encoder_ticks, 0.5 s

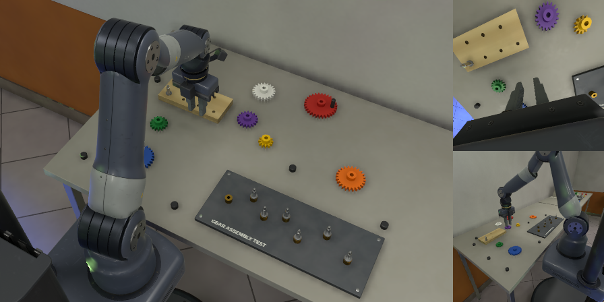R joints -9 33 88 0 59 12, 500 70 112, 1 0 -100, -6 -100 0, 24. Torso joints 457. Base. Camera -330 -480 1177, 54 30 -78, 49 -87 0
1945,2419,3054,2046,2716,2190,24,457,0,0,2048

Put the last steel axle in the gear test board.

1822,2553,2851,2046,2781,2286,24,457,0,0,2048
